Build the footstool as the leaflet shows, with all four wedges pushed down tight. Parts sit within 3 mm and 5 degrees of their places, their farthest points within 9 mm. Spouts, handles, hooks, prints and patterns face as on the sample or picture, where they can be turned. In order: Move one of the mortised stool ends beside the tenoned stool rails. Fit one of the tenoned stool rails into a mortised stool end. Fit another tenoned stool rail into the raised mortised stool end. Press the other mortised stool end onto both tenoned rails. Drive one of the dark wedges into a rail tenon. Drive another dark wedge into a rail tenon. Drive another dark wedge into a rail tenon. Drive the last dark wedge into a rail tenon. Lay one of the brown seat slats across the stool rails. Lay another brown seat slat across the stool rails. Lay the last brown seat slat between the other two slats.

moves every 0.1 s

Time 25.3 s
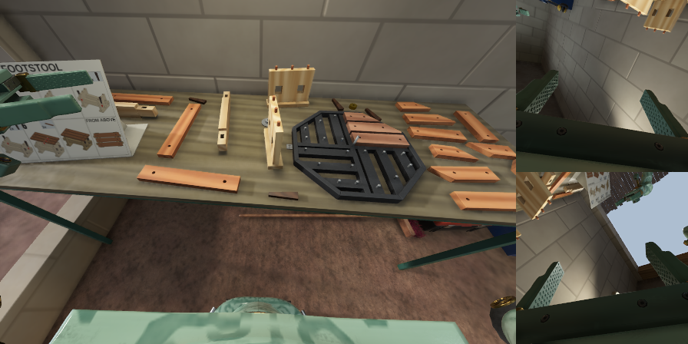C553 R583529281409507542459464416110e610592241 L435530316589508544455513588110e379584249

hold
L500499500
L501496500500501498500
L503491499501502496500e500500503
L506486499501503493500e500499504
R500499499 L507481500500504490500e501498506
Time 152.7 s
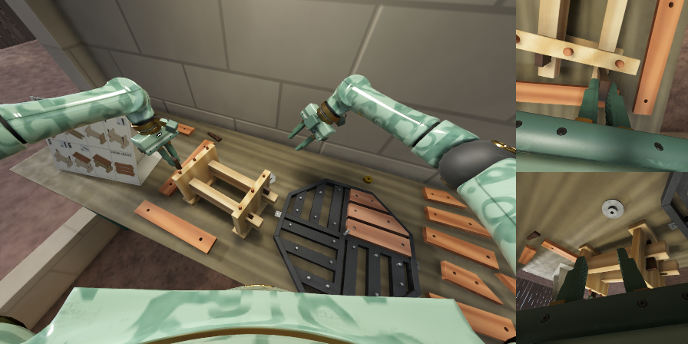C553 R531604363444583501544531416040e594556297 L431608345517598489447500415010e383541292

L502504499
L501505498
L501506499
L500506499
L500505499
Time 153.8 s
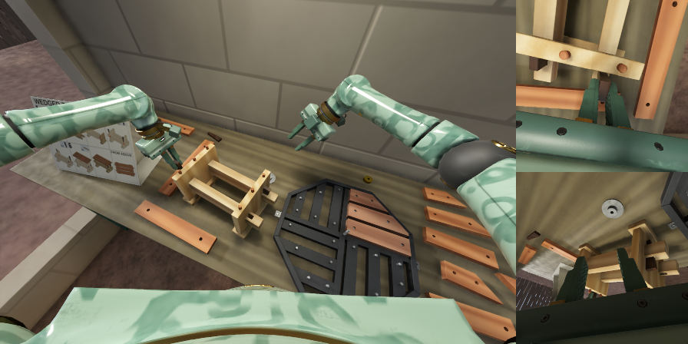C553 R531604363444583502544531416040e594556297 L432612345517598489447500415010e384543292

L500506499
L501510499500500501500
L501516499501500502500
L501522499
L501525499
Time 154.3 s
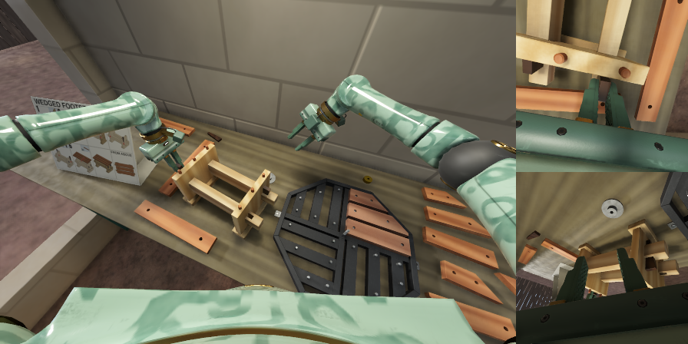C553 R531604363444582502544531416040e594556298 L432617345516598489447499415010e385545293

L501524499
L501520499
L501514499
L500510499
hold
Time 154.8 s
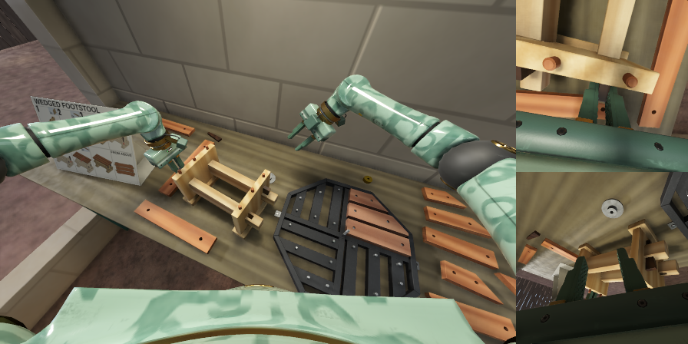C553 R531604363443582502544531416040e594556298 L432622345516598490447500415010e385548293

L500507500
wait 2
L500507500
L500508500
L500511500
L500512499
L500513499500500500500
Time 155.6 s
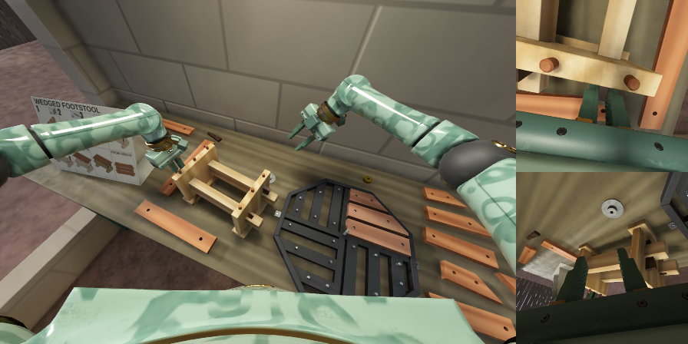C553 R531604363444582502544531416040e594556298 L432623345516598490447499415010e386549293

L500513499
L500512499
L500510499500500500500
hold
hold
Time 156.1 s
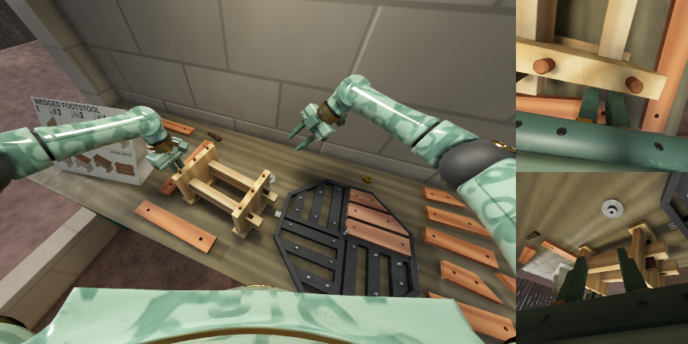C553 R531604363444582502544531416040e594556298 L432625345517598489447500415010e386550293

hold
L500507500
L500506500
L500504500
L500502500500500500500
L501501500
L501500500500500500518
hold
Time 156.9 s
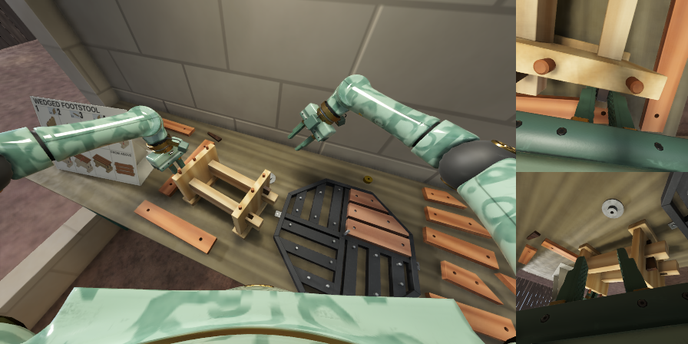C553 R531604363444583501544531416040e594556297 L433625345517598489447500415028e386550292

hold
hold
L499499500
L497494501
L494488503
L487481507500498501500
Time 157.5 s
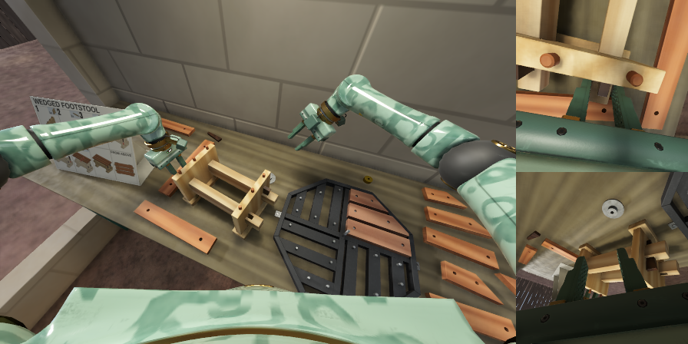C553 R531604363444583501544531416040e594556297 L431623345517598489447500415028e386549292

L479478511500496502500
L470485511500492504500e496488499
L462496508499488506500
L458505498499485508500
L456509488499484509505
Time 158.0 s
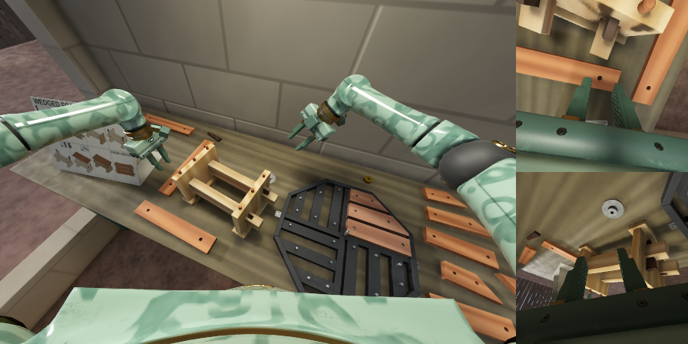C553 R531604363444583501544531416040e594556297 L414618349510599491463495407028e382544290

L458510478499485508500
L461509470500486507504
L464509462500487507500
L467508457499489507504
L468508454499489506500
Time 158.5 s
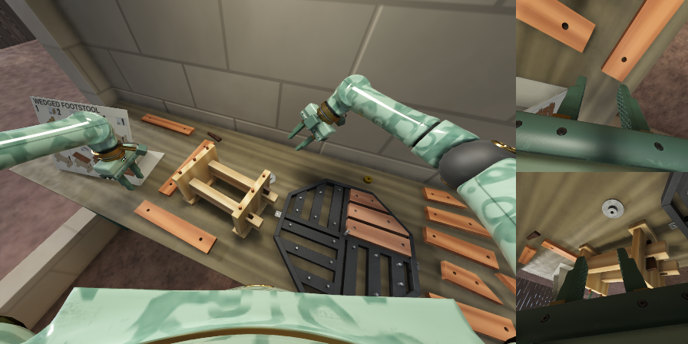C553 R531604363443582501544531416040e594556297 L393623333498600491489491401041e370543274

L469507454499489506500
L471507457499490505500
L475506462499491505500
L481504473499493504500
L489503483499496502500
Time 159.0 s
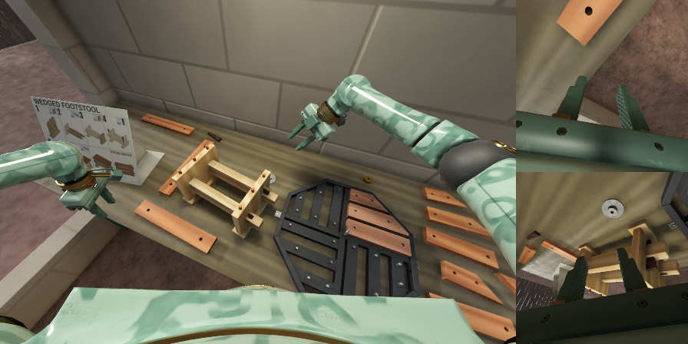C553 R531604363443582501544531416040e594556297 L379626312491599489507490401041e362541256

L495501492
hold
hold
hold
B500501497
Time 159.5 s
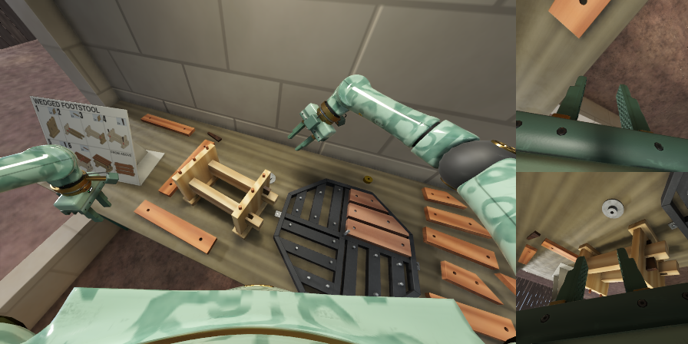C553 R531604363444583501544531416040e594556297 L377627310490599489509489401041e362540255

B500505489
B500510477
B500516464
B500521453
B500525443
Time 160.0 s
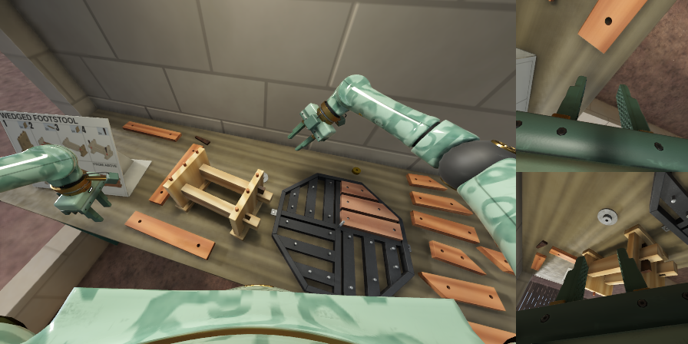C553 R531604363444583501544531416040e594556299 L377627310490599489509489401041e363540252

B501528436
B501531429
B501533425
B501534424
B501534423
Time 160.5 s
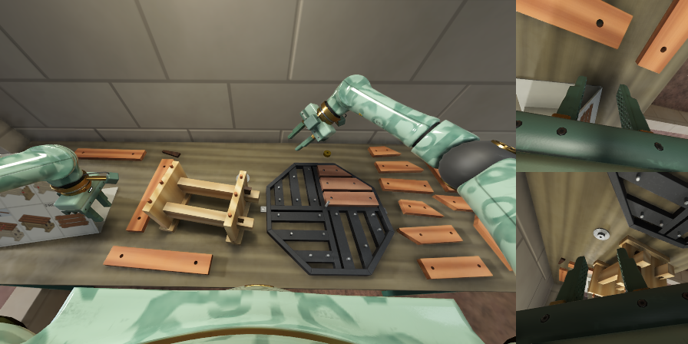C553 R531604363444582502544531416040e594556300 L377627310490599488509489401041e363540251

B501533425
B501531430
B501528437
B501524445
B500520455
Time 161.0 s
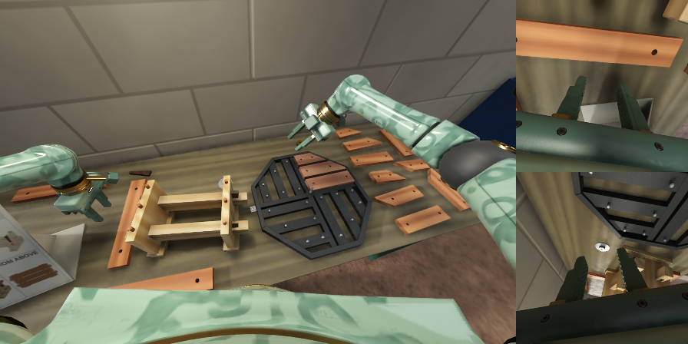C553 R532604363444583502544531416040e594556299 L378627310491599488509489401041e363540252

B500515465
B500510477
B500505489
B498503493
B496504486
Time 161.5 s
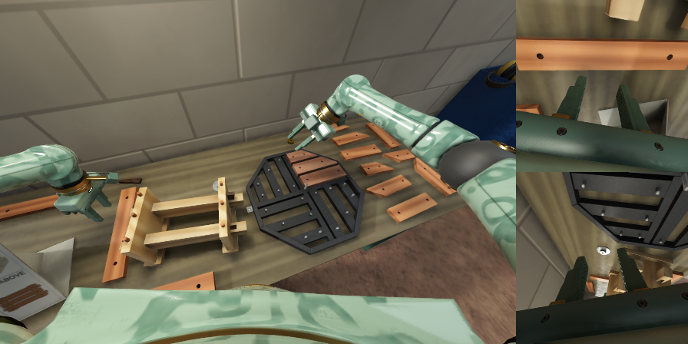C553 R531604363443582501544531416040e594556298 L377627310490599488509489401041e362540254

B492509473
L500500499 B489513461
B486517450
B484520441
B482522434
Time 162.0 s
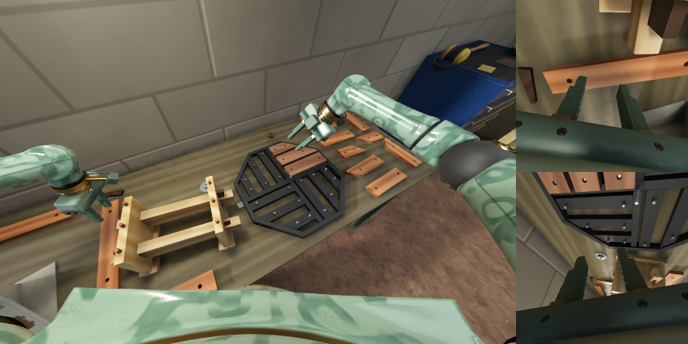C553 R531604363444583501544531416040e593556301 L377627310490599488509489401041e362540252

B480524428
B479526425
B480526424
B480526424
B481525427
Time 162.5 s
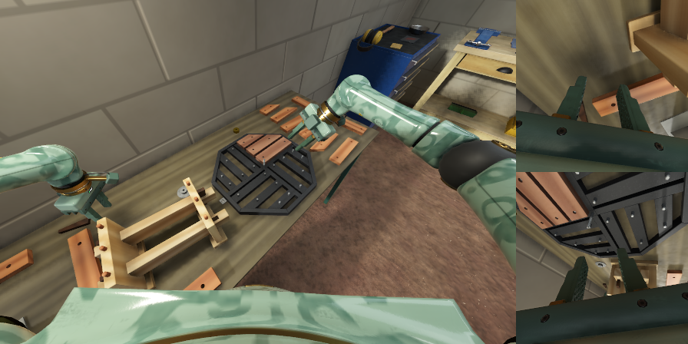C553 R531604363443582501544531416040e593556301 L378627310490599488509489401041e362540252

B482523432
B483520440
B485517449
B488514458
B492510470
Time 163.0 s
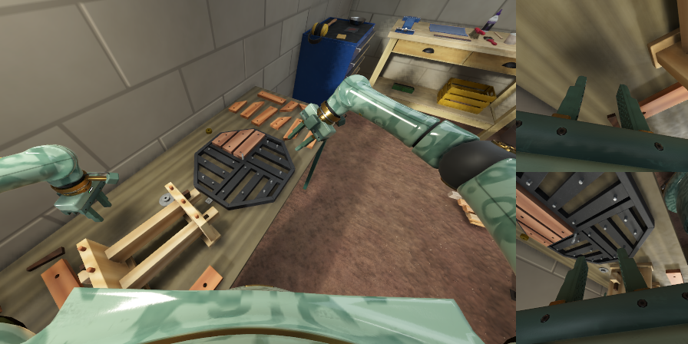C553 R532604363443582502544532416040e594556299 L378627310490599488509489401041e362540254

B495505482
hold
hold
hold
hold
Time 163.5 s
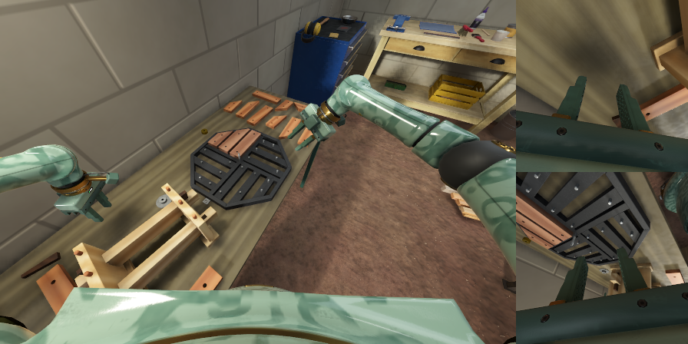C553 R531604363444583501544531416040e594556297 L378627310490599488509489401041e362540255

hold
hold
L496500496500498501500
L489502492500496502500
L478505485500493504500
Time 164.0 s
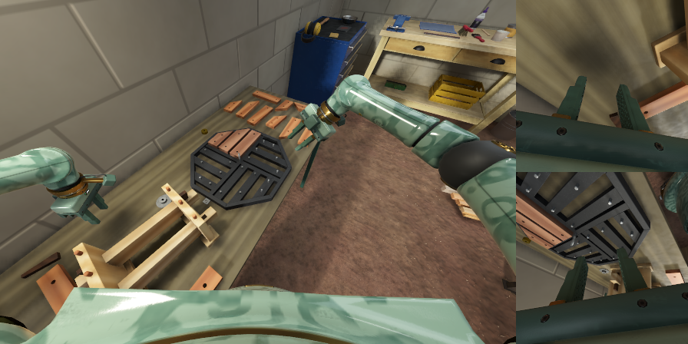C553 R531604363444583501544531416040e594556297 L374627308489599488513490401041e362540253

L470507478499490506500
L464508473499487507500
L459508471500486507500
L459508470500485508500
L459508470499485508500
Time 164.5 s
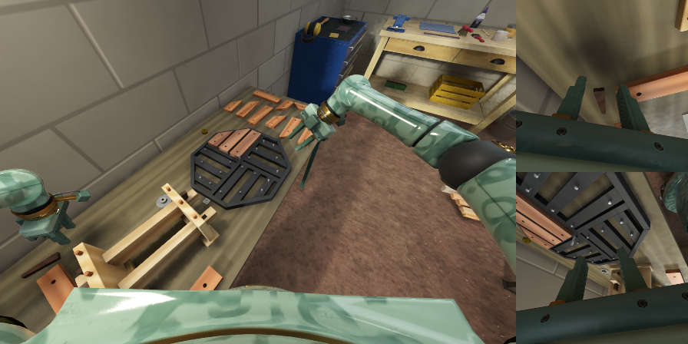C553 R531604363444583501544531416040e594556297 L353632293479596483539492408041e360538244

L459509470499486508500
L459509471499486508500
L460508471499486508500
L462509472499487508500
L469511477500489506500
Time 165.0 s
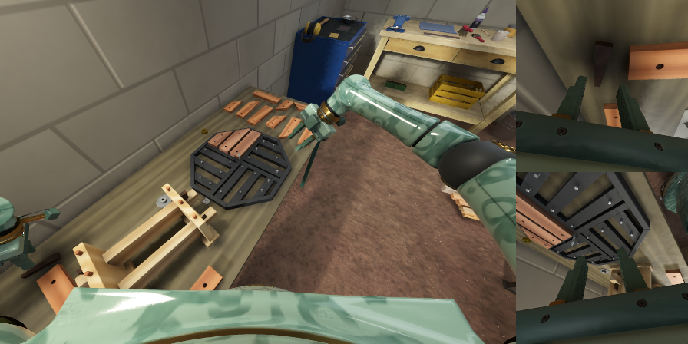C553 R531604363444583502544531416040e594556297 L331637278471592475562498421041e360537240

L477512484500492504500
L487511491500496503500
L495508498
L499504499
hold
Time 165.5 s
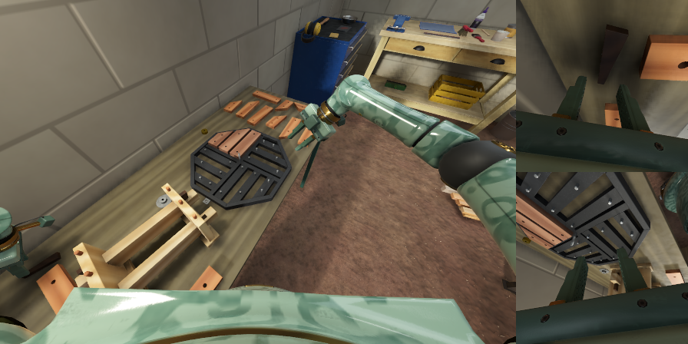C553 R531604363444583501544531416040e594556297 L326642275470592474566500425041e360539242

hold
hold
L500502500
L499505499
L499511498
L498515498
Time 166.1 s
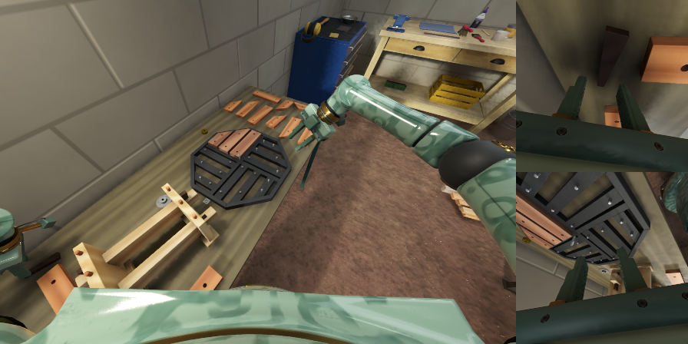C553 R531604363444583501544531416040e594556297 L326644275470592474566500425041e360540244

L498515498
L499512498
L500508498
L500504499
L500501500
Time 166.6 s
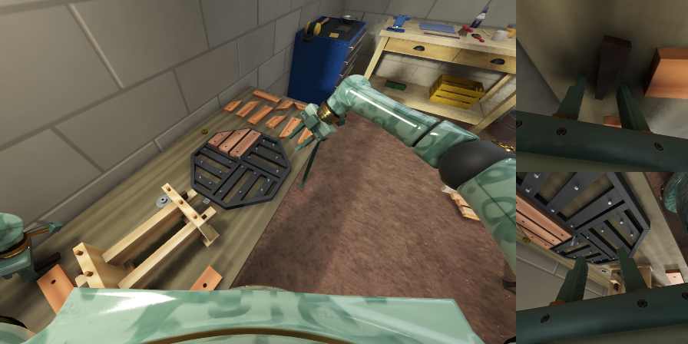C553 R531604363444583501544531416040e594556297 L325650274470592474566500425041e361543247

hold
hold
L500499500500500500460
hold
hold
L500500499
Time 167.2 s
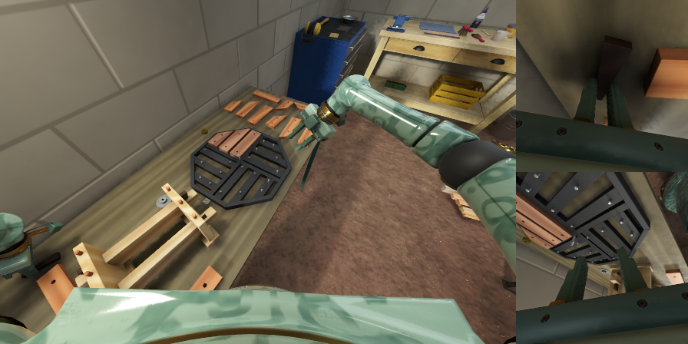C553 R531604363444583501544531416040e594556297 L325650274470592474566500425014e361543247

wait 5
L500501500
hold
hold
hold
R496498498501498500497 L501495501
R490496495503496501496 L504488502
R482492491507493502500 L512480506501500498500
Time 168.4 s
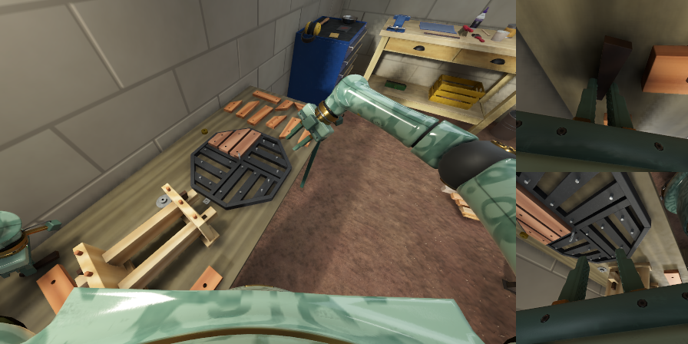C553 R529603362443582502547534419036e594556297 L327647275470592474566500425014e361542246

R476489487510491502500 L521474510503500497500
R470486484511488502500 L531473515504501495500
R466485483512487503496 L539476518505501493500
R465486483512486503500 L544478520506501492500
R466486483512486503500e496501501 L547478521506501491500e500496487
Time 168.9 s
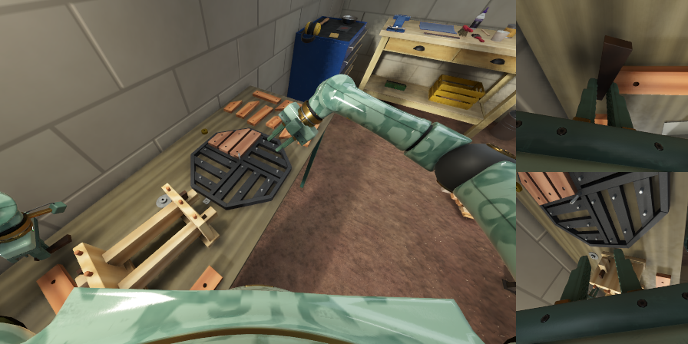C553 R511596354439579506562552441032e593558297 L346634283480596483564500424014e359535237

R466485483513486503500e492502503 L547478521506501491500
R465485483513487503500 L546478521507501492500
R465485482512487503500 L547478521507501492500
R465485482512486503497 L547478521506501491500
R466485483513486503500 L547478520506501491500
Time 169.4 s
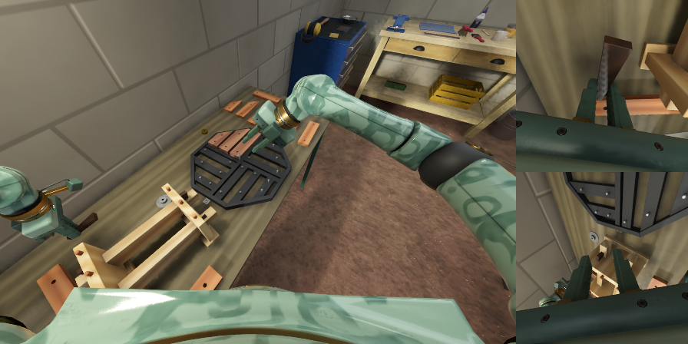C553 R492588345433574507570566473029e587559299 L371622295495600495563499422014e359534234

R466485483513486503500 L547478521506501491500
R466485482512487503500 L547478521507501491500
R466485482512487503500 L547477521507502492500
R466485483513486503500 L546477521506502492500
R466485482513486503500 L546478521506501491500
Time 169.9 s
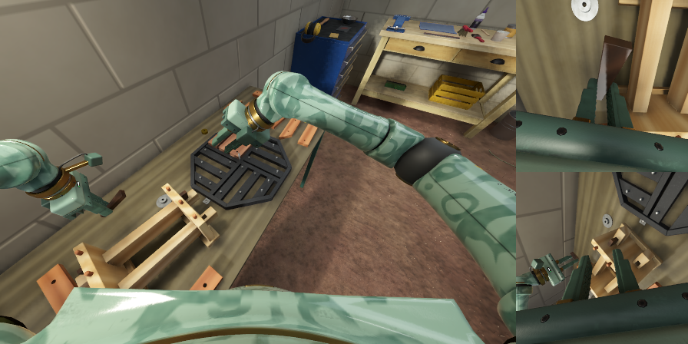C553 R472580336428569507569572508029e577559303 L397609306510599507561499421014e359535240

R466485482512487503500 L546478520507501491500
R466486482512487502500 L546477520507501492500
R467488483512488502500 L546477520507501492500
R468492486510489503500 L546477521506502491500
R472499490507492502500 L543478520506502492500
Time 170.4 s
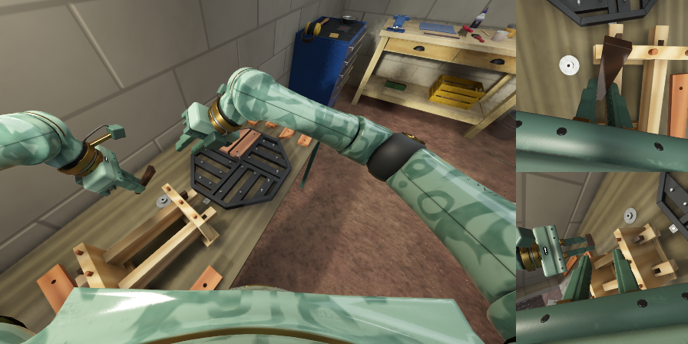C553 R454574328424565504561569538029e563558305 L422597317525595518559499419014e361537251

R477505494504496501500 L538481517506501493500
R484506497502498501500 L527486511504500495500e504496517
R491505498 L517491507503500497500e503495511
R497503499 L508495503e501499504
R499501500
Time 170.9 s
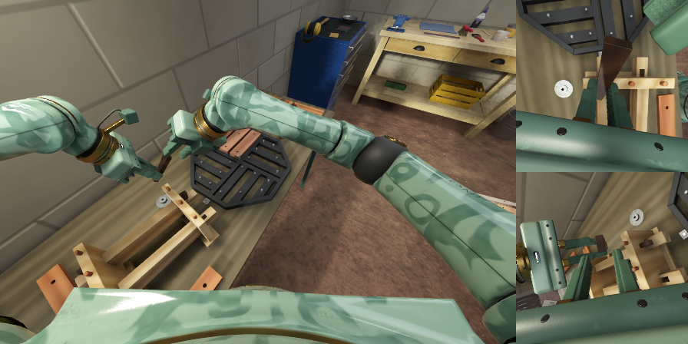C553 R448577327424564503560569542029e556560305 L433592321531592523558500419014e363536259

L500500499500500499500
hold
hold
R499501499
R496504499
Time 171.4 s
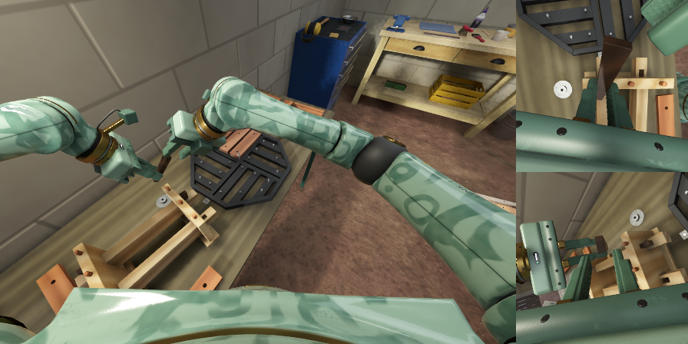C553 R447577327424564503560569542029e556560305 L433592321532592523558500419014e363536259

R490508499
R486511500500501500500
R486511500 L500499500
R488510500
R492507500
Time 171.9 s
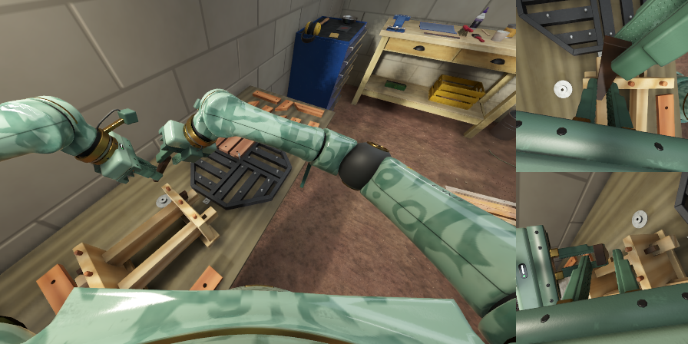C553 R440583327424565504560569541029e550562303 L433592321532592523558500419014e363536259

R496504500
R498501499
hold
hold
R500499500500500500471
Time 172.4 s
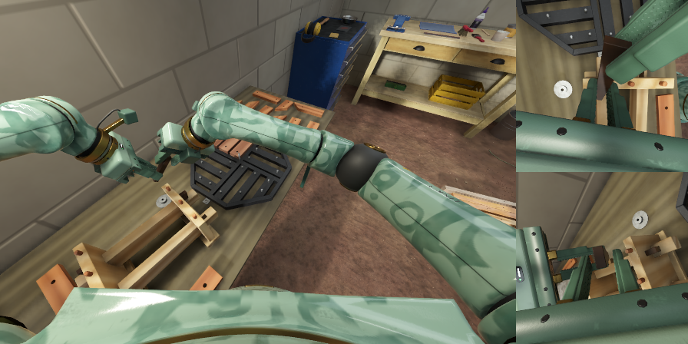C553 R440584327424565504560569541029e549563303 L433592322532592523558500419014e363536259

hold
hold
hold
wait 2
L500500499500500500526
hold
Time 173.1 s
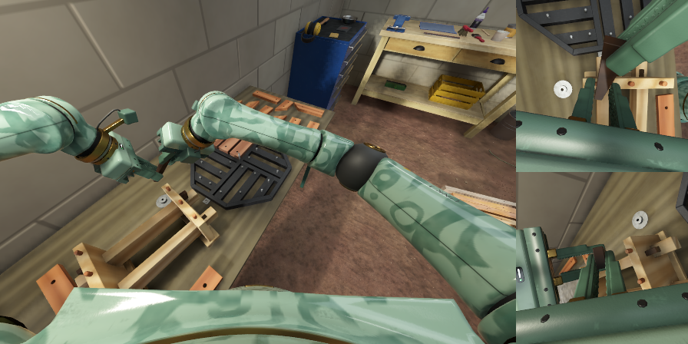C553 R440584327424565504560568541011e549563303 L433592321532592523558500419035e363536259

hold
R501500499
L499496499
L497491498
L493482495501498500500
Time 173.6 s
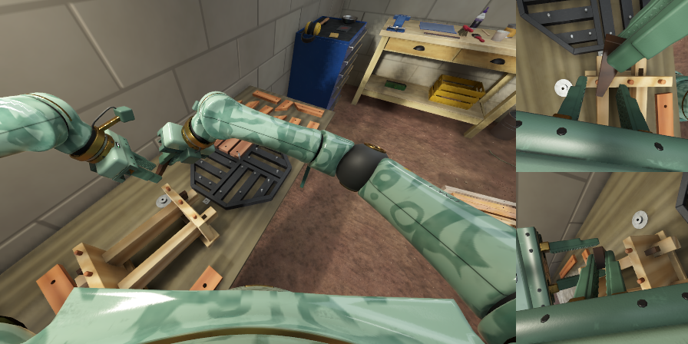C553 R440584327424565504560569541011e549563303 L431589321532592523559500419040e363536258

L487472492501495500500
R500499499501499500500 L481466490502491499500
R501499499502497500500 L476466489504487498500
R503499498504493500500 L473467489504484497500
R505500496506489500500 L472468489504482497500
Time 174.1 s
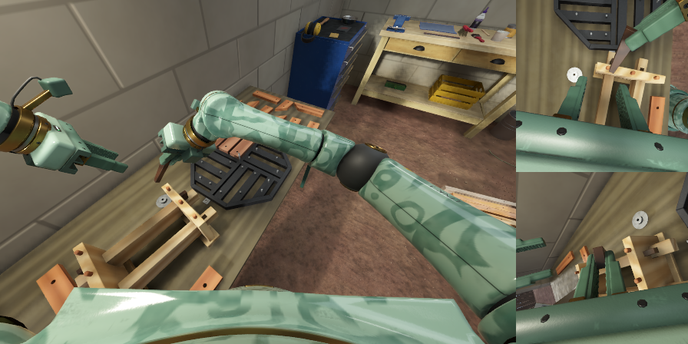C553 R440584326424564501557567549011e549563303 L419571316528589535575502434040e360533242

R507500495507486500500 L472470493505482498500
R508499494508484500500 L472473498505482498500
R508499494509483500500 L472480508504481497500
R508500495509483500500 L472488521505481497500
R508501495508483500500 L472494530505482498500
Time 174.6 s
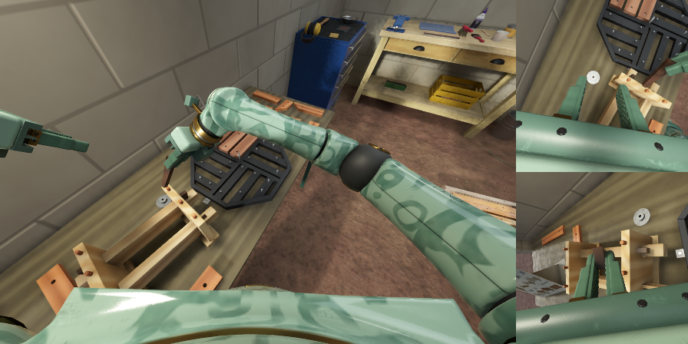C553 R445584323425565488538557573011e551563303 L404561321518584551593502465040e360533232

R508500495508482501500 L472497536505482498500
R508500495509482501500 L473499537505482498500
R508500495509483500500 L475500534505483498500
R508500494509483500500 L480500527504487498500
R509500494509483500500 L487499518503491499500
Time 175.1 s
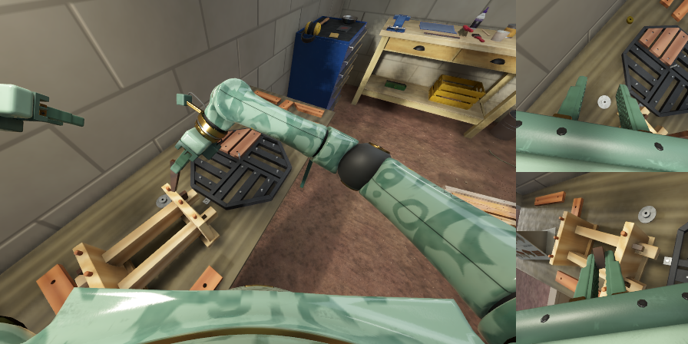C553 R449584320431568475510543590011e550563303 L391560338505580560600499493040e360533240

R509500494509483500500 L493499510502495500500
R509500494509483500500
R508500495508483500500
R508500495508483500500
R509501495509483500500
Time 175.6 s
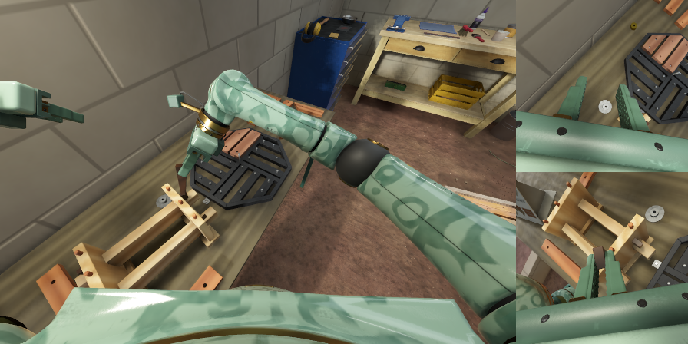C553 R453584318441573466480528594011e549561304 L390560340503579561600500496040e360533241

R510504496509483500500
R510508496509483500500
R509512495508483500500
R509515495509483500500
R509517495509483500500
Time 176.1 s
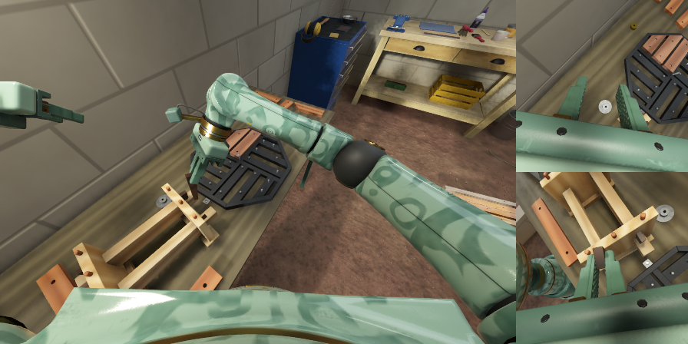C553 R458590315452579461450513586010e547561304 L390560340503579561600500496040e360533241

R509518496509483500500
R509517496509483500500
R507518495508485500500
R504519494506488500500
R499520492504491500500
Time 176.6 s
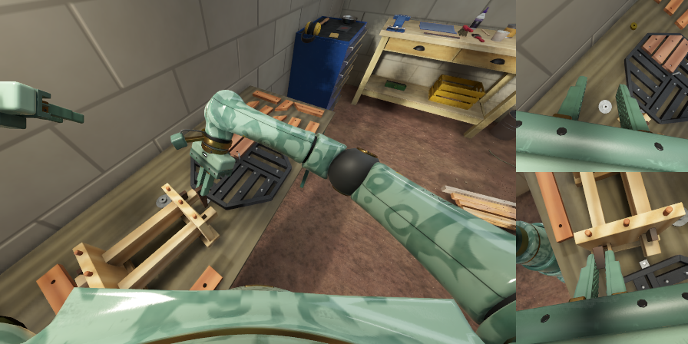C553 R462600312463584460428502570010e546565302 L390560340503579561600500496040e360533241

R495519490
R493516491501499500500
R495511494
R498506496
hold
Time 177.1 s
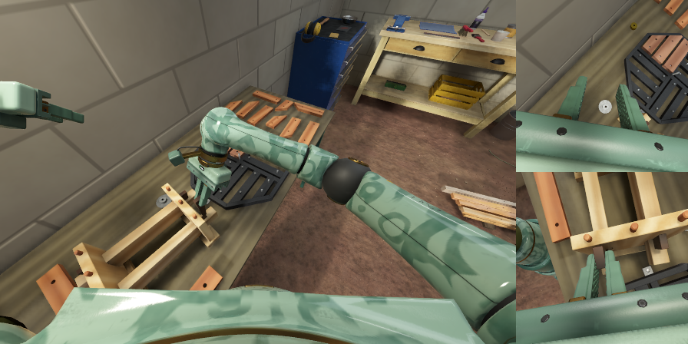C553 R459607309465585461427501568010e543569299 L390560340503579561600500496040e360533241

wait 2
R499500499
R499501499
R499502498
R499503498
R499504498
